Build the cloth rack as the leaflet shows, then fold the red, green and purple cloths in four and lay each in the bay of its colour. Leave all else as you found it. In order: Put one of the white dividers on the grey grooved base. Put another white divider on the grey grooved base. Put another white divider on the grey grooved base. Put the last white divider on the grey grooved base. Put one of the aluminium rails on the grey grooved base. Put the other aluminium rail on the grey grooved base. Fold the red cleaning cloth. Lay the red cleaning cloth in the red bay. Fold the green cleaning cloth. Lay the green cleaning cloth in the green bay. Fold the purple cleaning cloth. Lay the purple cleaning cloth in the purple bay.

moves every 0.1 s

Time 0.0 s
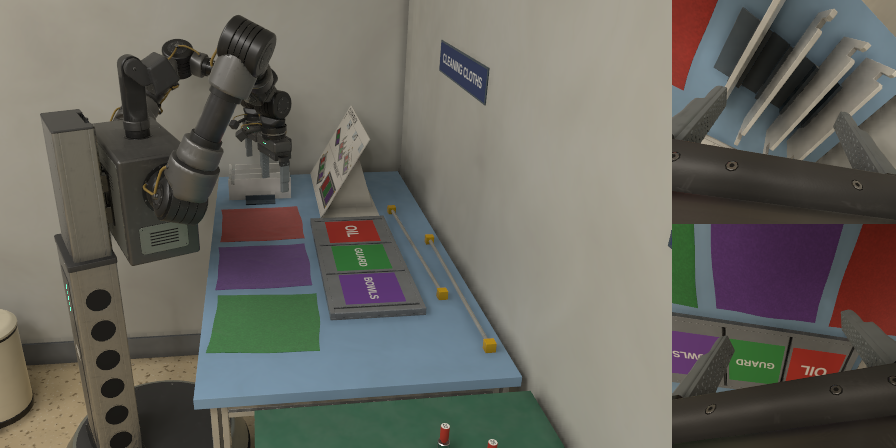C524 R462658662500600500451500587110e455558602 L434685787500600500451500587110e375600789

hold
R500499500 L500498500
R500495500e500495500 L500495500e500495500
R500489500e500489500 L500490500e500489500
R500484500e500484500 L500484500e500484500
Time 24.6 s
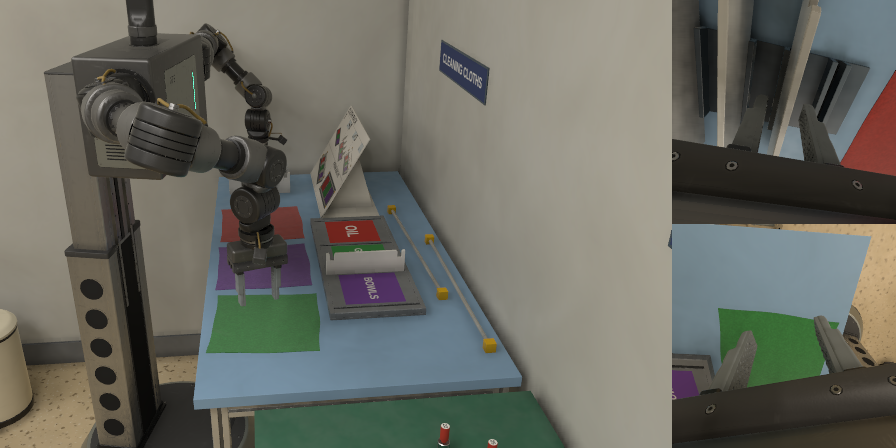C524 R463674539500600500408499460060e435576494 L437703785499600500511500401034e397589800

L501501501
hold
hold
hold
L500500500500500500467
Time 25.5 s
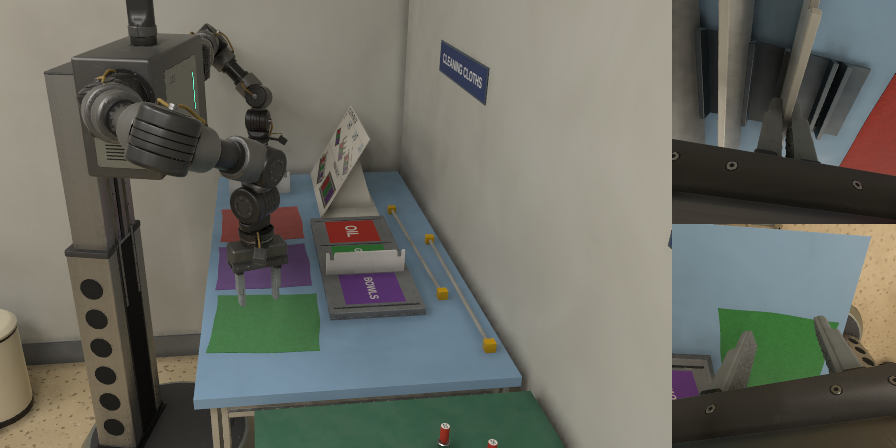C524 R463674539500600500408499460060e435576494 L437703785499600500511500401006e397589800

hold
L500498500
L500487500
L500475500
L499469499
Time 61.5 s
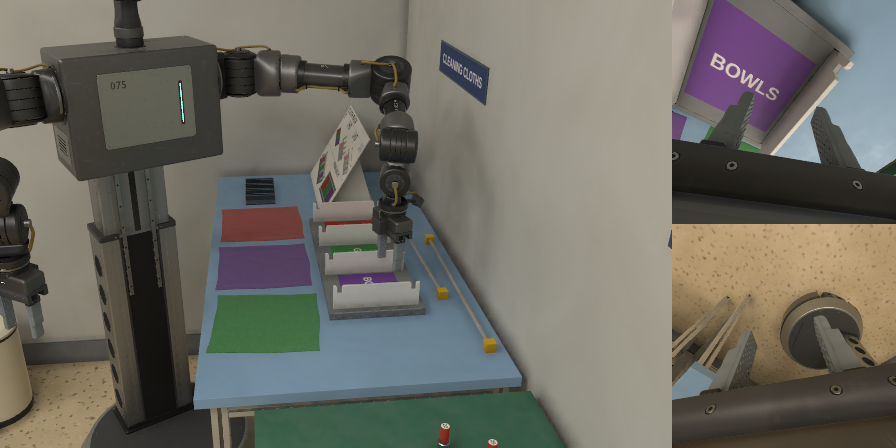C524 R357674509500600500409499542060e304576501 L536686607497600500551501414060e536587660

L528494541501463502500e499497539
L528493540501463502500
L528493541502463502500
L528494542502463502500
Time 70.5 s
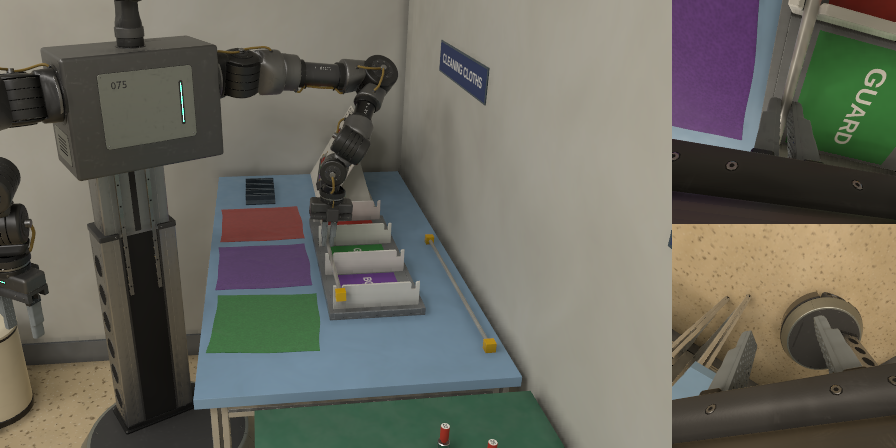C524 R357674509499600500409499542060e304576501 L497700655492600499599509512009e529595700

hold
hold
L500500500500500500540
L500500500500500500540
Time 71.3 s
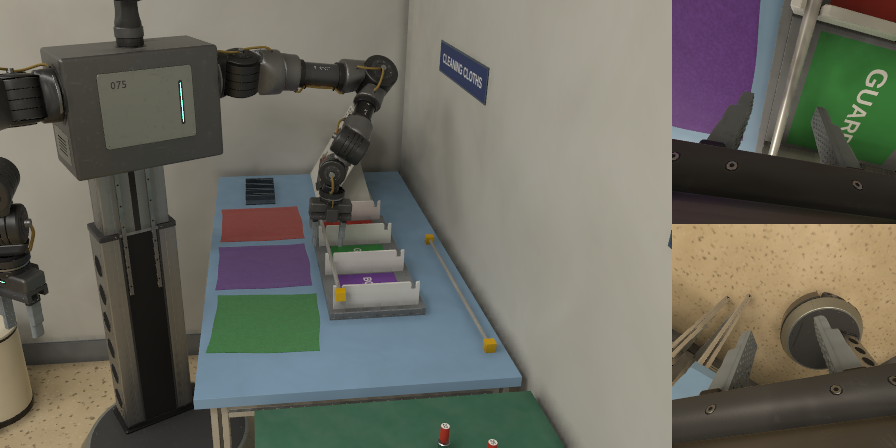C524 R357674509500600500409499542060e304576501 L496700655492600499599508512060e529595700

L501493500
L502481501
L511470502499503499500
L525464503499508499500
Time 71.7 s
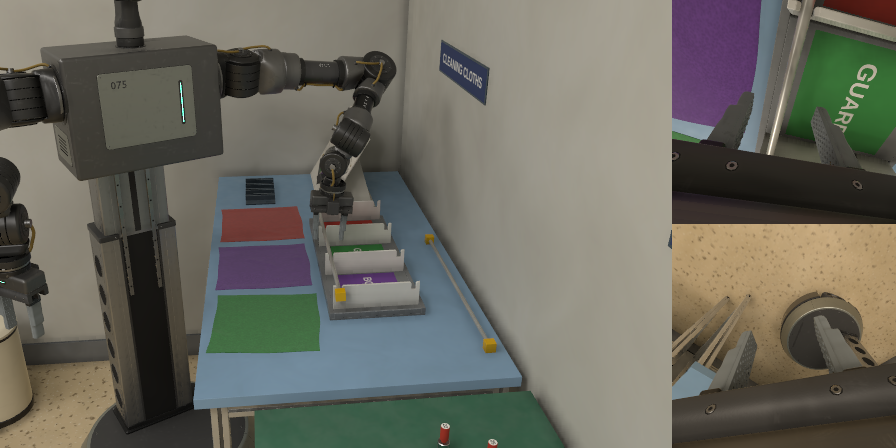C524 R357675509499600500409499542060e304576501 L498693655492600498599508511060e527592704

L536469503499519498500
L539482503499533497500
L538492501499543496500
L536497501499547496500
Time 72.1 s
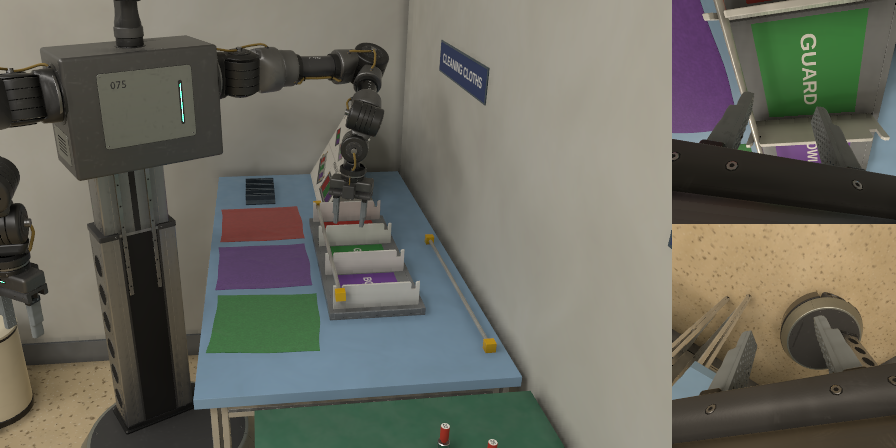C524 R357674510500600500409500542060e304576501 L513684656495600499595504470060e524589711

L535498501499547496500
L535498502499548495500
L534497501500547495500
L535498501501547495500
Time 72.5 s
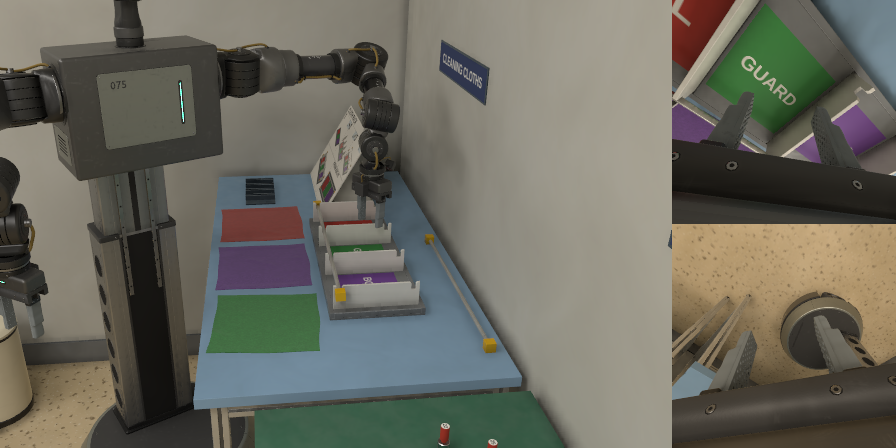C524 R357674510500600500409500542060e304576501 L527683657500600499555499416060e524588712

L535498501502547496500
L535498501503548496500
L535497501503548496500
L534498501503548496500
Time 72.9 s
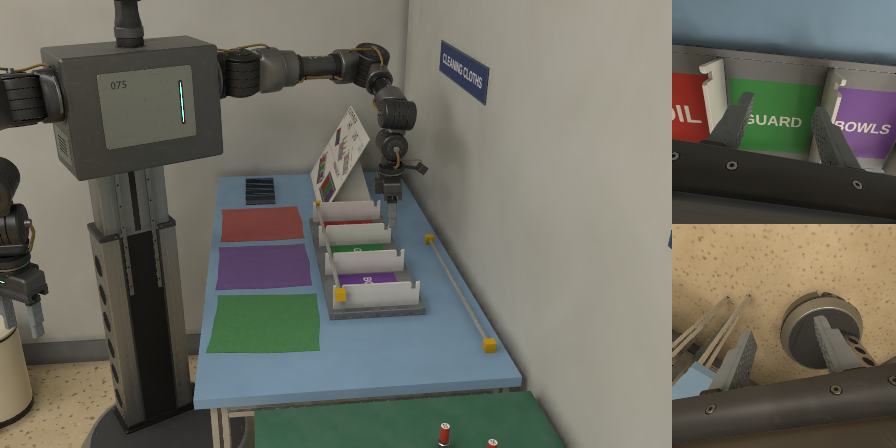C524 R357674509500600500409499542060e304576501 L542682657505600501490501400060e525588710

L534497501504548496500
L535497501505548496500
Re500500501 L535497501505547496500e505497491
L535498501506547497500
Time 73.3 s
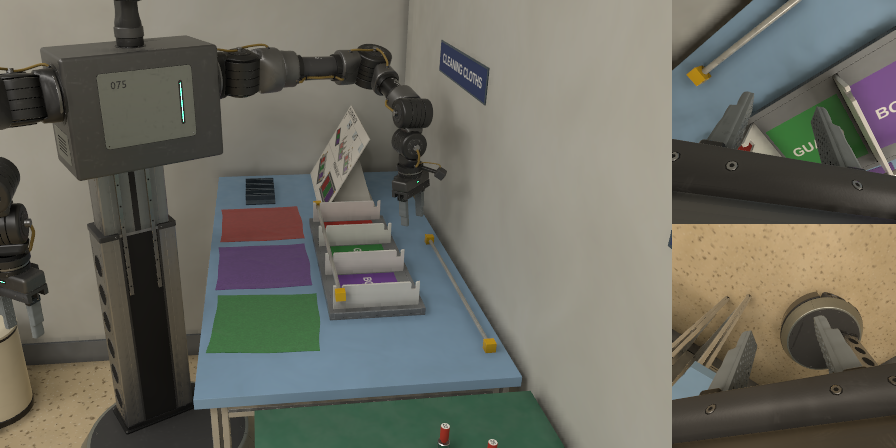C524 R357674510500600500409500542060e304576501 L556682657511599501430508429060e526588707

L535497501507547497500
L534498502508547497500
L527498501506538497500
L514499501503520498500
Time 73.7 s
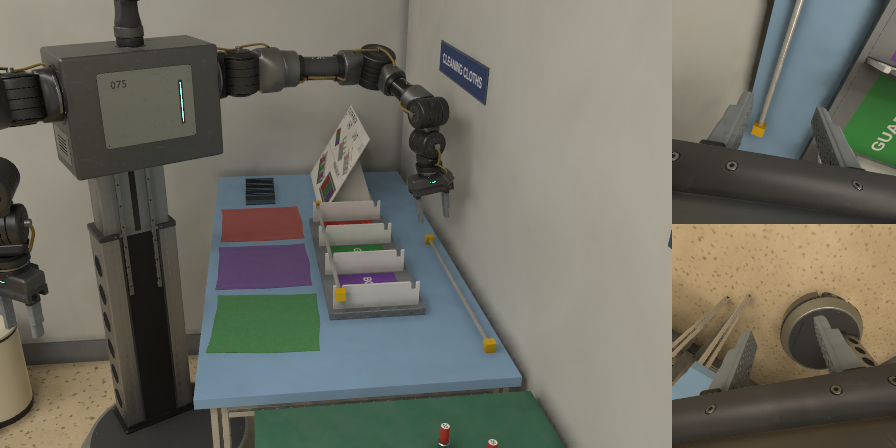C524 R357674509500600500409499542060e304576501 L570681657515599502403516484060e528587702

hold
hold
hold
hold
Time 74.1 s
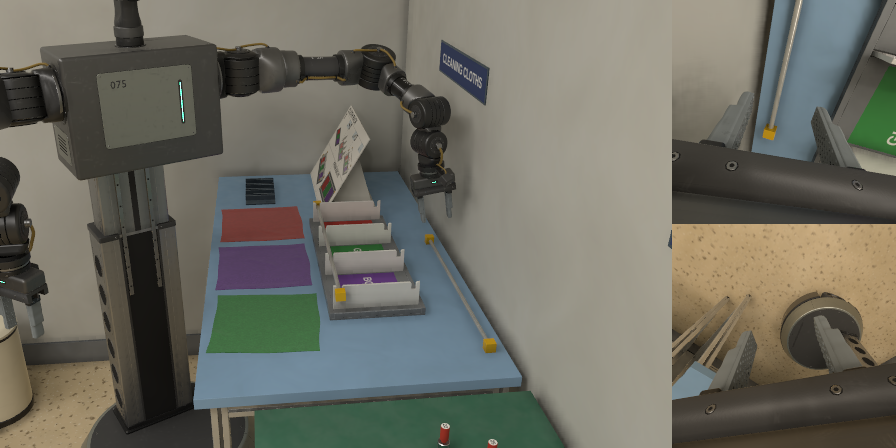C524 R357674510500600500409499542060e304576501 L571680658517599502402517489060e528588702

hold
L504511480500500500470
L509522459e516505456
L511528447e518507442
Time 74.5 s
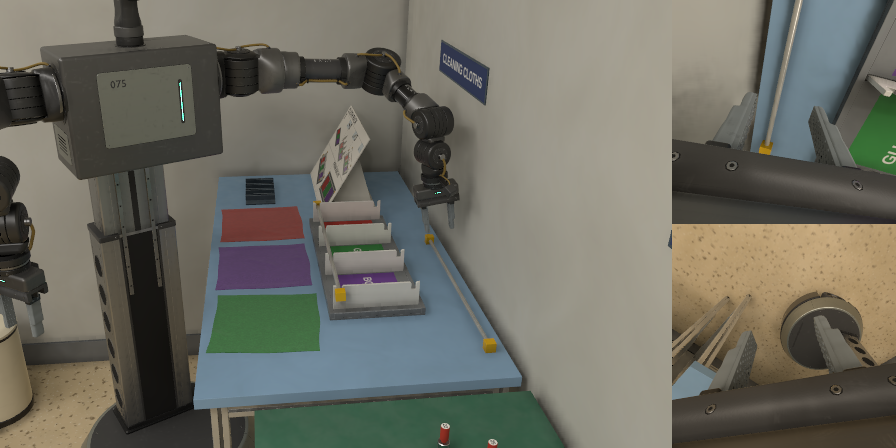C524 R356674510500600500409500542060e304576501 L573686647516599502402516489047e531589693

L512528448e513511443
L511528450
L510530454
L510535465
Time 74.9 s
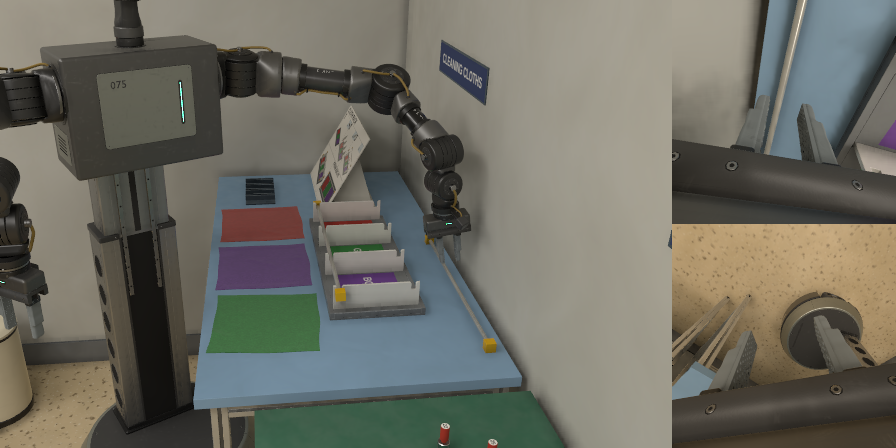C524 R357674509500600500409500542060e304576501 L577699627516599502402516489030e535595669

L510541477
L509538489
L506529497
L503515501
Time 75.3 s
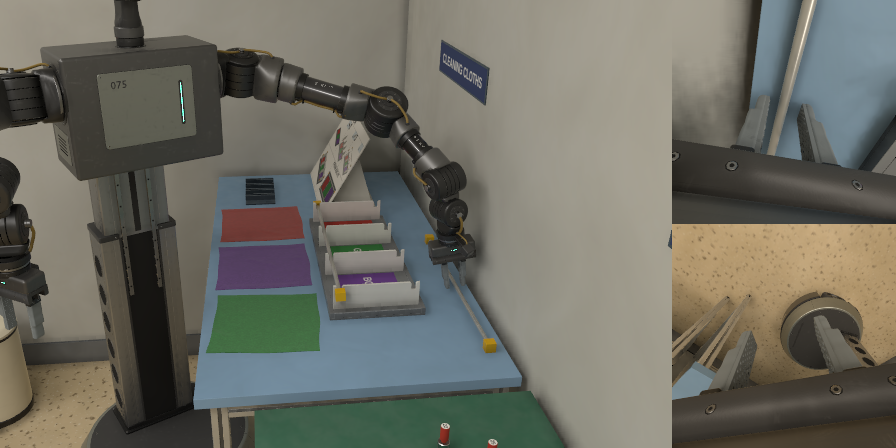C524 R357675509499600500409499542060e304576501 L580713623516599503402516489030e533606655

hold
hold
hold
hold
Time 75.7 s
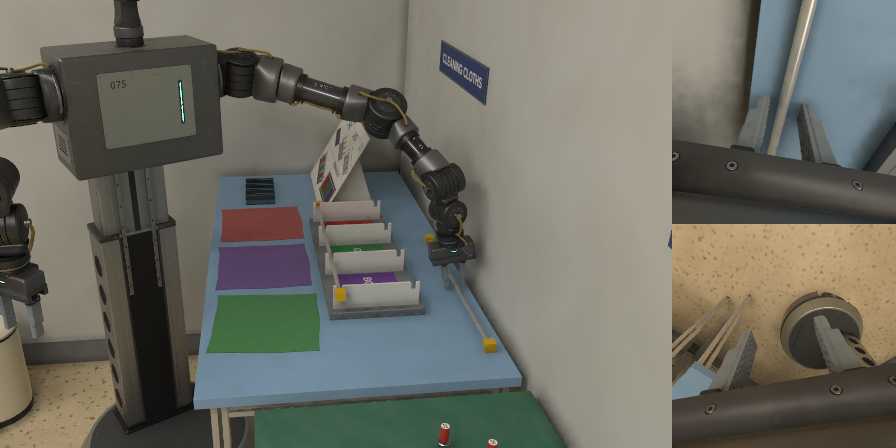C524 R357674509500600500409500542060e304576501 L580713623517599502402517489030e533607655

L500500501500500500470
L500500501
hold
hold
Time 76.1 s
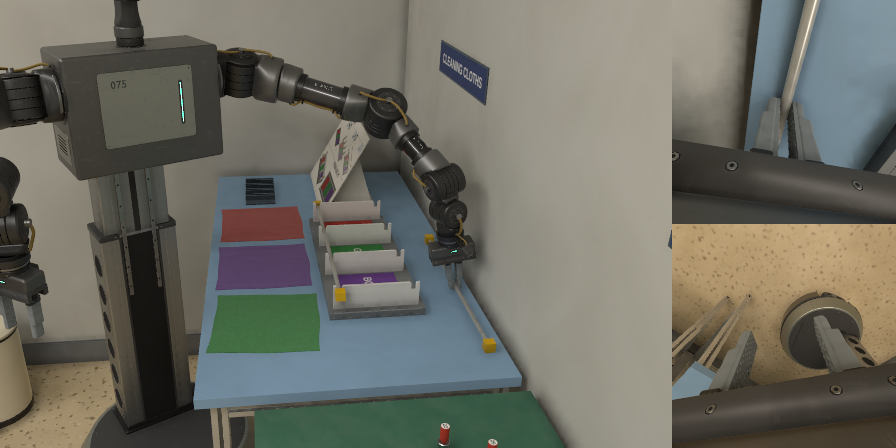C524 R357674510500600500409499542060e304576501 L580713623517599502402517489010e533607655

hold
hold
L500494500
L500483500
L500468500
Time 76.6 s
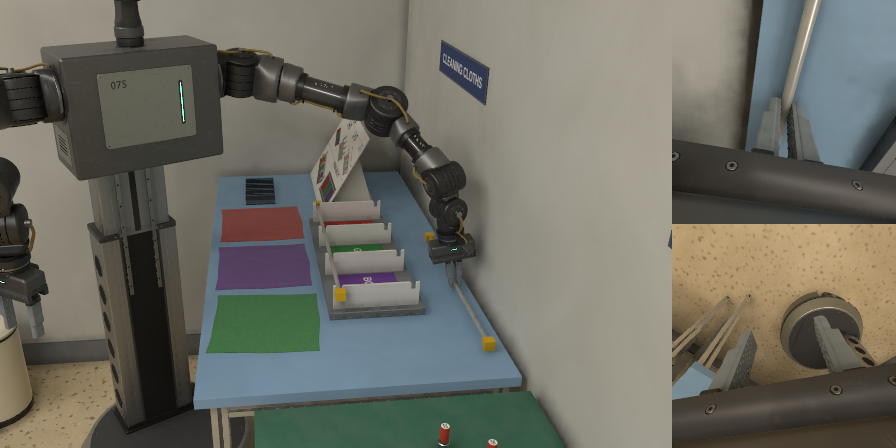C524 R357674509499600500409499542060e304576501 L580711623517599502402517489009e533605656

L500454499
L496448503
L490450510
L481462519
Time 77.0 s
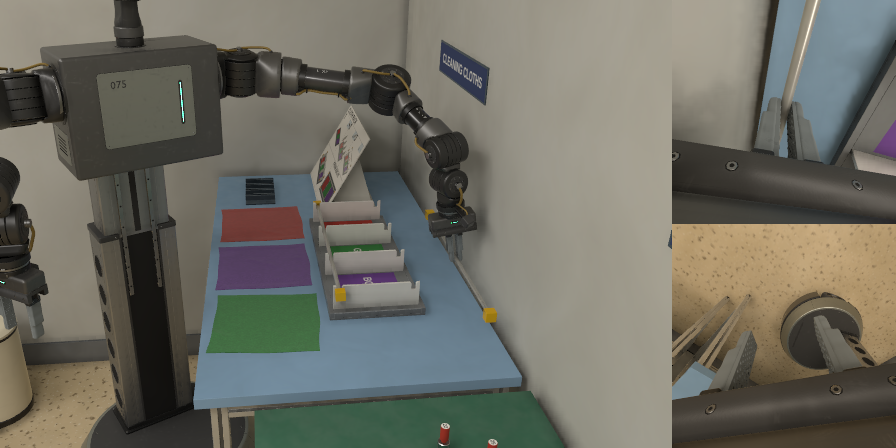C524 R357675509499600500409499542060e304576501 L579691624517599502402517489009e535593666

L470479530499499501500
L463493537
L461499539
L461500538499500500500
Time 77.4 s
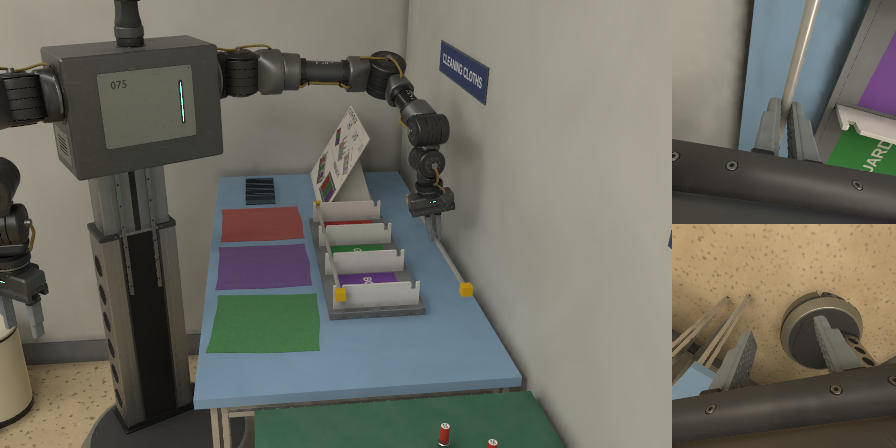C524 R357674510499600500409499542060e304576501 L565686638517599501402517488009e533589687

L461501538
L462502536
L465504533
L468506530500499501500
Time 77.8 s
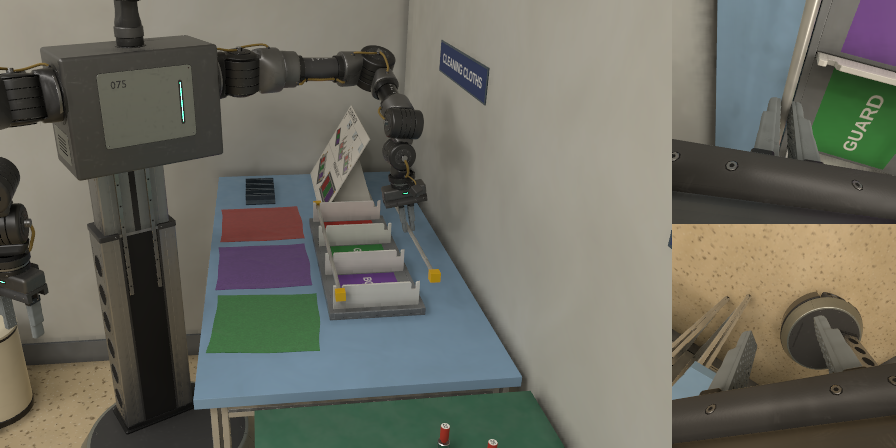C524 R357674510500600500409499542060e304576501 L550687653517599500402517488009e527589705

L472507528
L480506520
L490503509
L497500502
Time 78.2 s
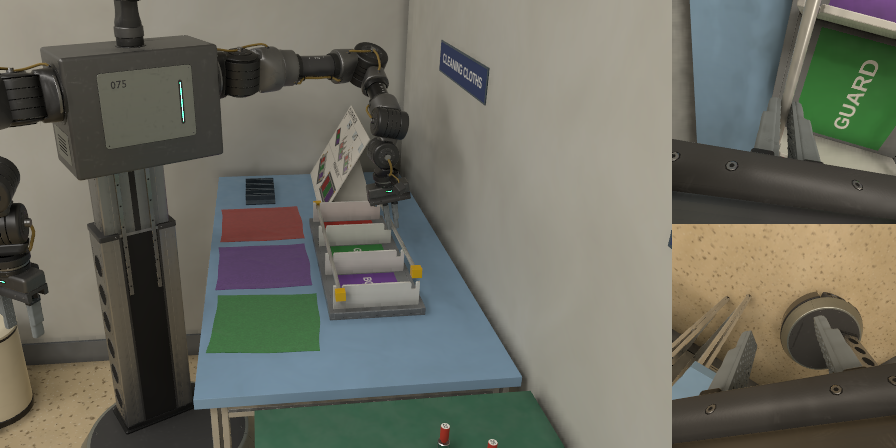C524 R357674510500600500409500542060e304576501 L542689661517599501402516488009e523589712

hold
hold
L500500500
L501502500
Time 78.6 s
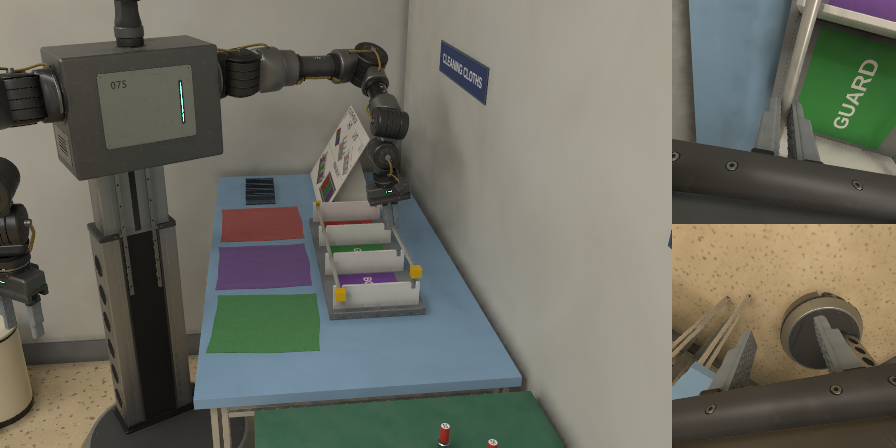C524 R357674509499600500409499542060e304576501 L542689661516599501402516488009e523589712

L501504500
L501505499
L500505499
L500505499
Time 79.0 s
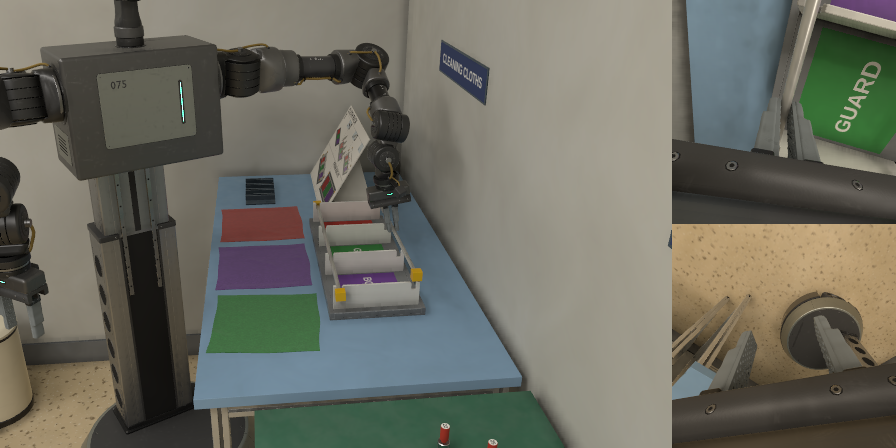C524 R357674509499600500409499542060e304576501 L542691661516599501402516487009e524589711

L500504499
L500503498
L500502496
L500503497501500500500
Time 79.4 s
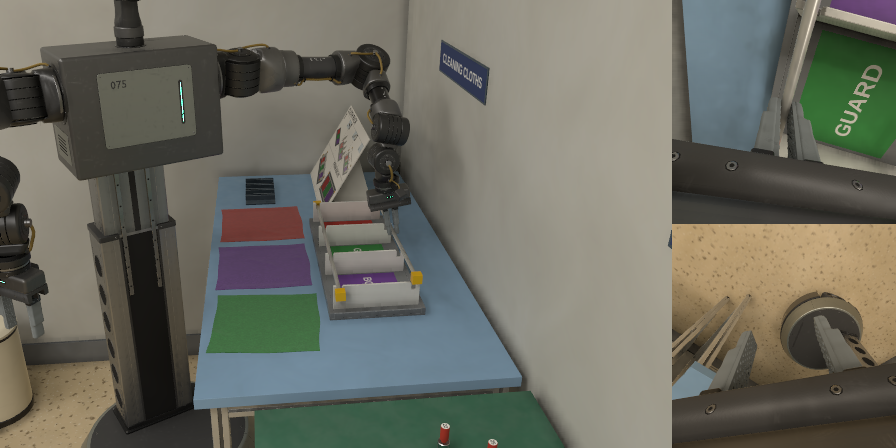C524 R357674510500600500409499542060e304576501 L542693660516599501402516488009e524589710

L500504499502500500500
L500505500
L499505501
L499505502
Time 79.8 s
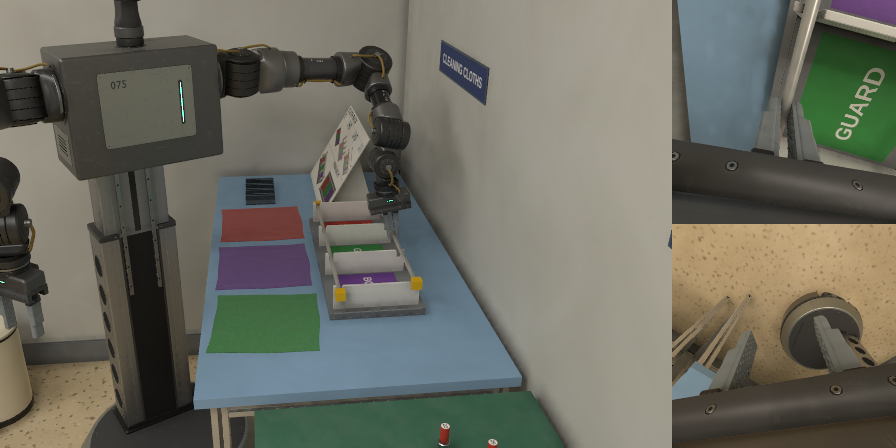C524 R357674509500600500409499542060e304576501 L542695660516599502402516488009e526590708

L500505502
L500505501
L500505500501500500500
L500505499
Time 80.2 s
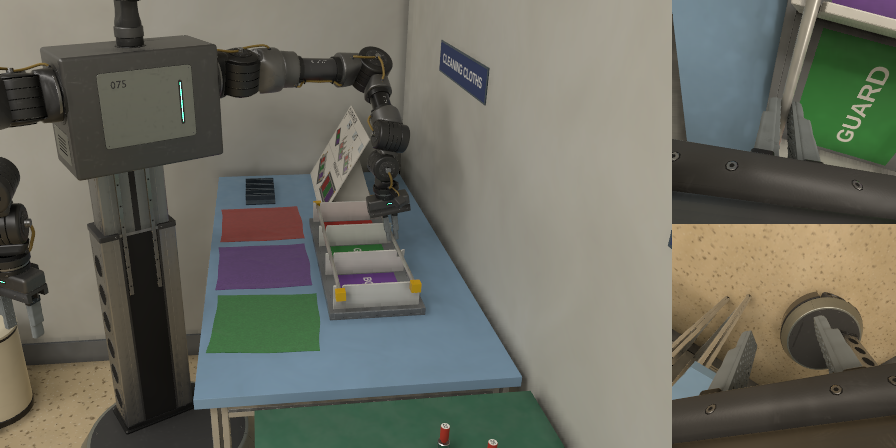C524 R357674510500600500409500542060e304576501 L542697660516599503402516488009e526591707

L500505499
L500505500
L500505501
L500506501
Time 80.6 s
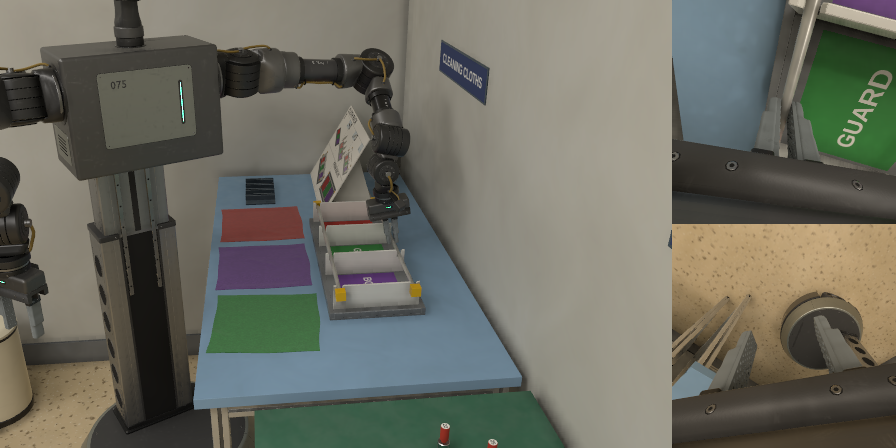C524 R357674509500600500409499542060e304576501 L542700660516599503402517488009e526592706

L500506501
L500500500
hold
hold
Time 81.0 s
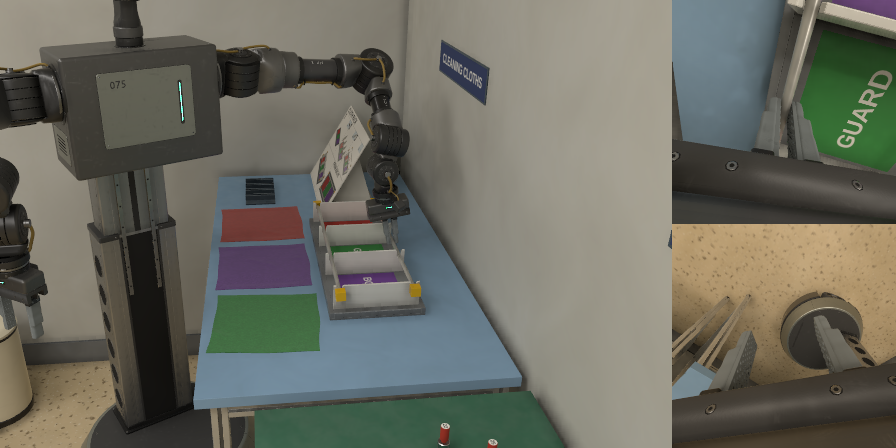C524 R356675509500600500409500542060e304576501 L542700660517599503402517488009e526592706

hold
hold
hold
R500500500500500500472 L500500501500500500523
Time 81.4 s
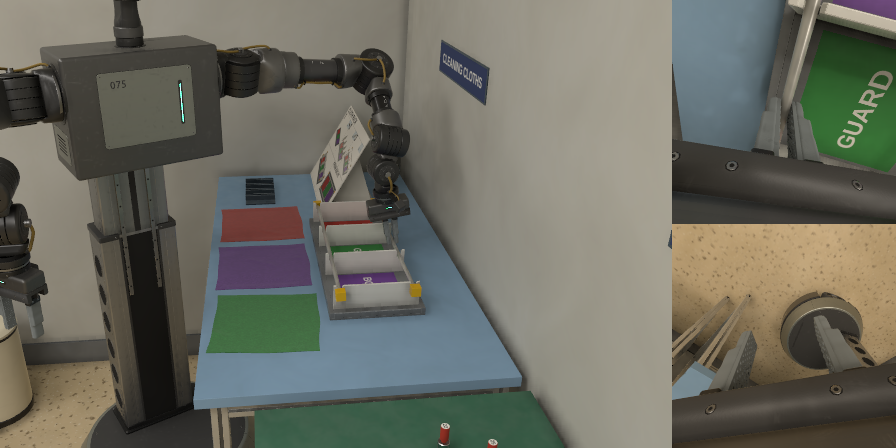C524 R357674509500600500409499542060e304576501 L542700660516599503402517488009e526592706

hold
hold
hold
hold
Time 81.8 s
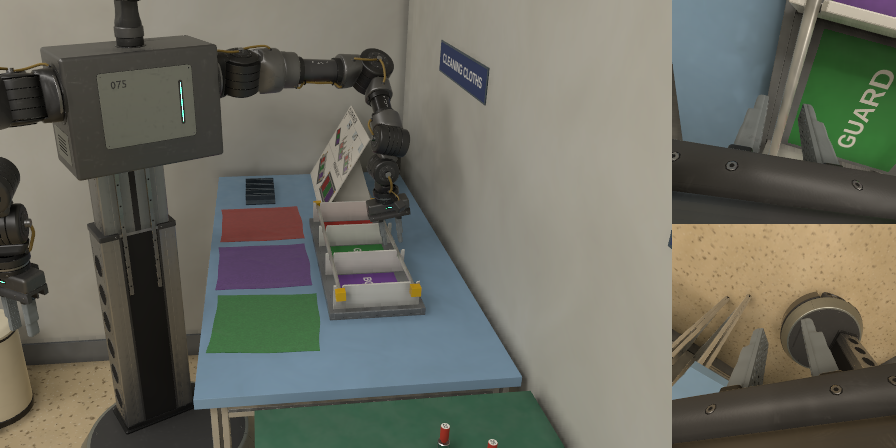C524 R357674510500600500409499542036e304576501 L542700660516599503402517488032e526592706

hold
R504500503500502500500 L500496500
R515503513500506500500 L498485500
R526505522500511500500 L496473498
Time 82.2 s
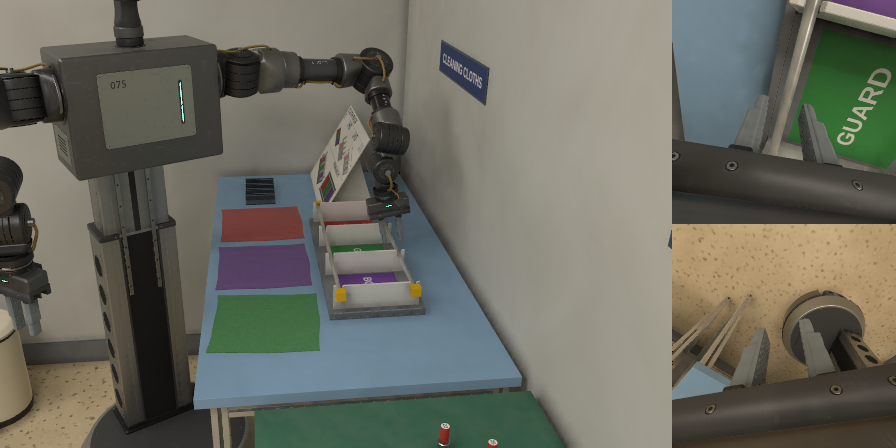C524 R358675510500600500410500544032e307576500 L542699660516599503402517488032e526591707

R531506526500513500500 L495463493500497501500
R532506527500513500500 L492463484499492501500
R531507527500513500500e547504494 L482478471498485501500
R530507527500513500500e550504497 L473494459497480502500
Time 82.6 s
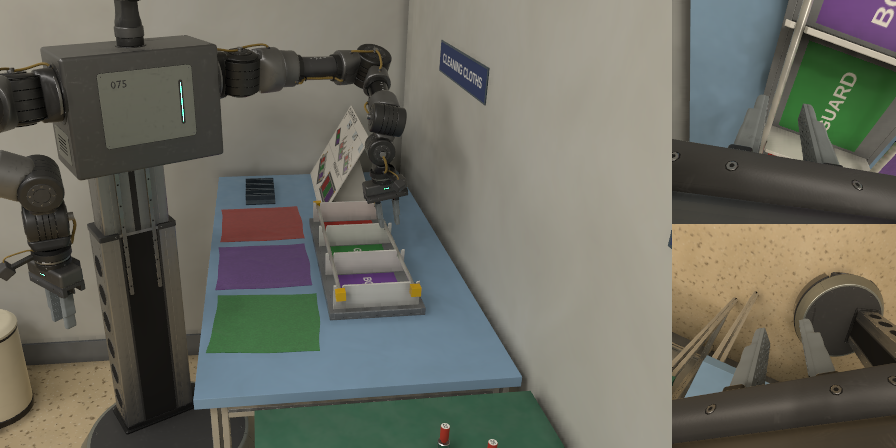C524 R372678522499600500421499561032e326579497 L538684654515599502404516477032e526589706

R531507526500514500500e548505499 L468502454497478502500
R532507526500514500500e549506502 L468504453497477502500
R531506526500513499500 L468504454497477502500
R530506527500513499500 L467503455497477503500e512506444
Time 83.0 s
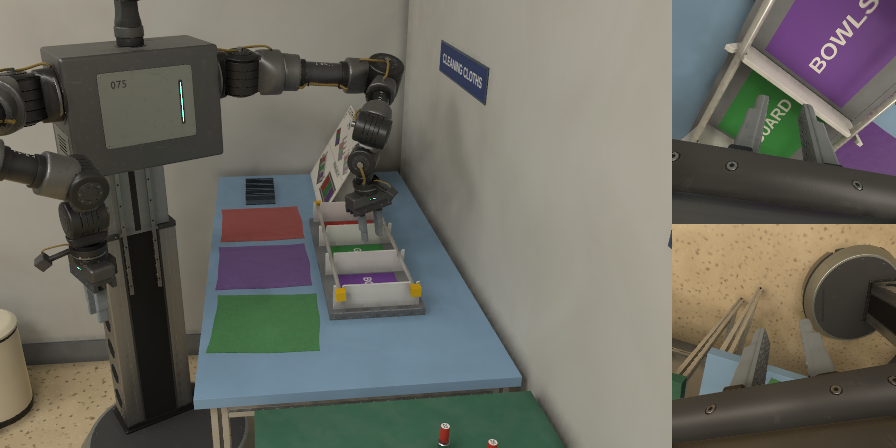C524 R385680533500600500434500575032e347581497 L525685635512599502416511447032e533592686

R530507527500513500500 L466503455497477503500e509499439
R531507526500513500500 L468503454497477502500e506493436
R531507526500514500500 L469503454497477502500e501495437
R530506526500514500500 L468502455498477502500e497501440
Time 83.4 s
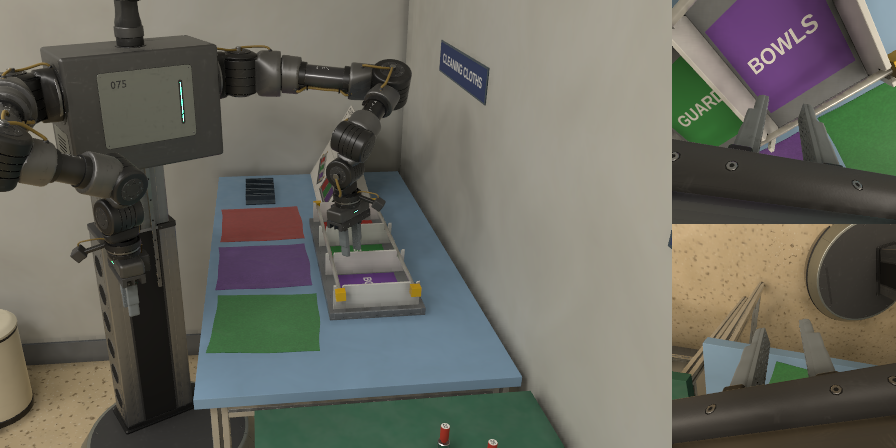C524 R398683544500600500450500587032e366585502 L511687616508600501437506423032e536591660

R530506527500513500500 L468503455498477503500e493505444
R531506527500513499500 L467503455498478503500e490506446
R531506527500513499500 L467503455498478502500e487500445
R530506527500513500500 L468503455498477502500e483496445
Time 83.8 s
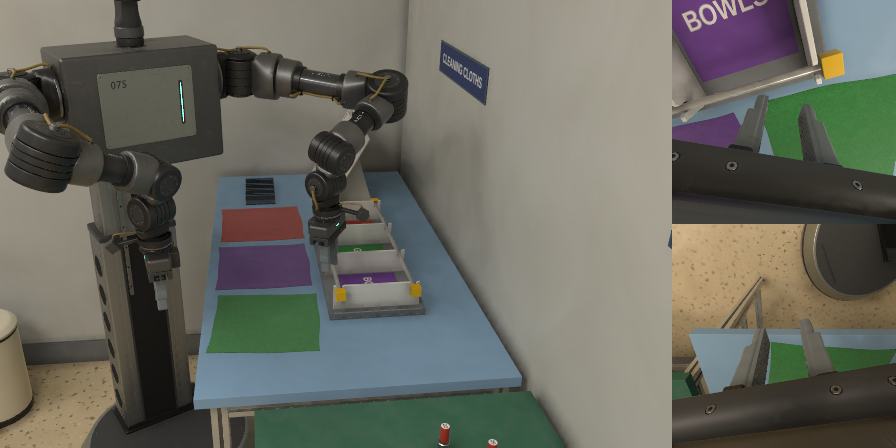C524 R411686555500600500468500595032e382589510 L497688598504600501465503406032e531592637

R531506526500513500500 L468502454498477502500
R530507526500513499500 L468502455499477503500
R531507527500513499500 L468503455499477503500
R527505524500512499500 L472502460499480502500
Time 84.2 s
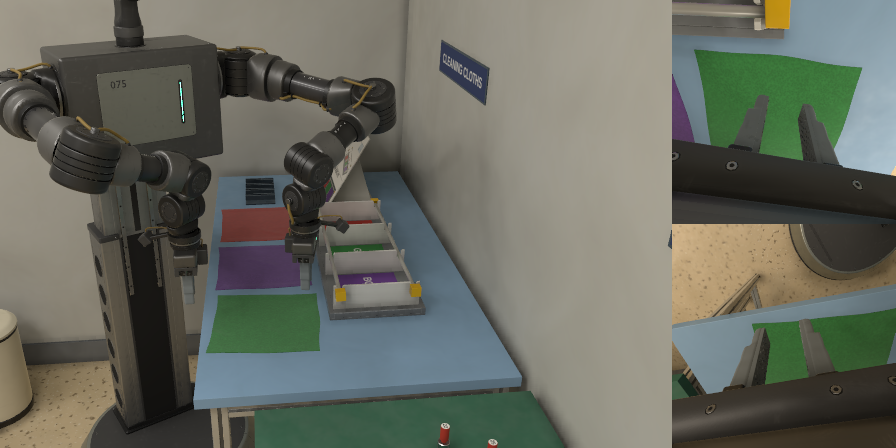C524 R424689566500600500486500599032e396593520 L484689579501600501497501400032e522594617

R516503514500507500500 L483501477499489501500
L494500492
hold
L500500501500500500500
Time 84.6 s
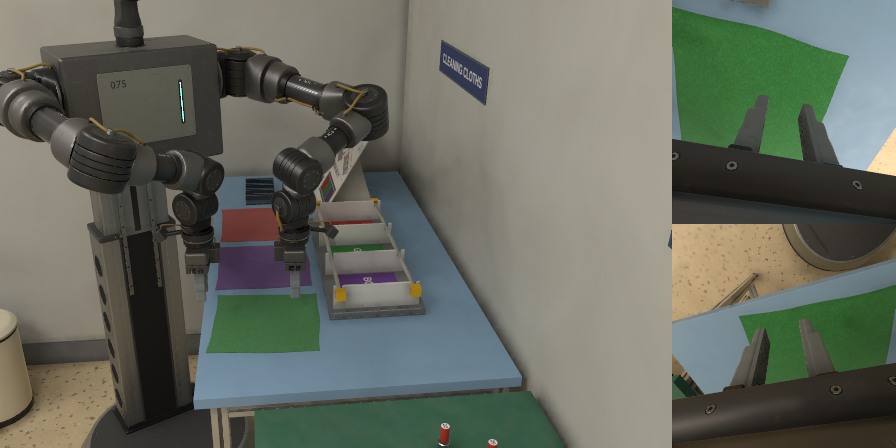C524 R428690569500600500492500600032e399594523 L480690573500600500507500400032e519595612

hold
hold
B500500502
B500500507
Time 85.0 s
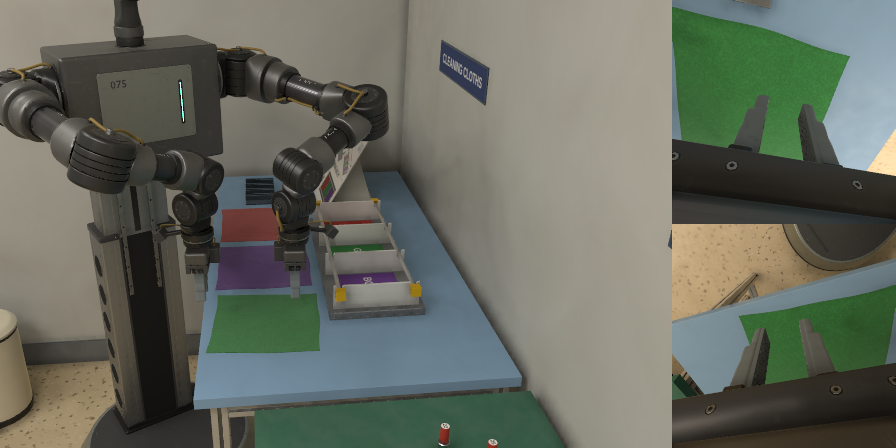C524 R428690569500600500492500600032e399594523 L480690573500600500508500400032e519595612

B500500514
B500500521
B500500528
L501500501 B500500534
